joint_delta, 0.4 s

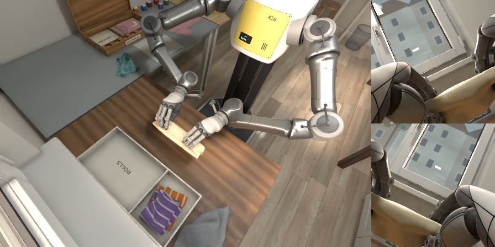R joints 64 44 -93 104 -25 -67 124, 713 -49 116, 68 24 -70, 72 0 70, 9, tips 17 40 133, 25 65 135, 7 65 135, -11 61 132. L joints 54 45 -81 105 -28 -61 115, 713 66 115, 67 -24 -70, -72 0 -69, 8, tips 17 -40 133, 25 -65 135, 6 -63 134, -11 -63 131. Torso joints 680. Base. Camera 1021 254 774, -46 -32 -83, -63 77 6

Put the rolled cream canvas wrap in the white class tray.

R500500500500501501500491t501513496i499490497m500495498r500498500 L500501500500500501501492t501488496i499508497m500502499r500501499 B513501500
